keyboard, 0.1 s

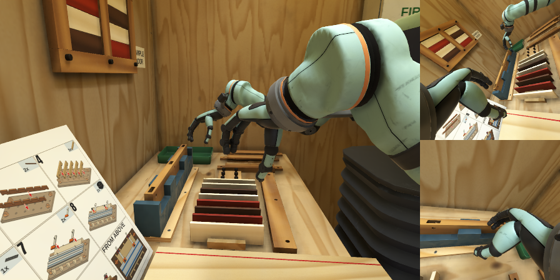R -40 206 850, -27 88 -38, -80 1 60, 54, tips 13 6 105, 18 72 105, 3 73 105. L 54 126 385, -20 94 28, 54 34 -77, 59, tips 12 -4 105, 17 -75 106, 4 -75 105. Base. Camera 353, 0 24 97, 100 1 0

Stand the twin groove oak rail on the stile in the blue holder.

R> d15 f2 w17 e4 x1 L> x1
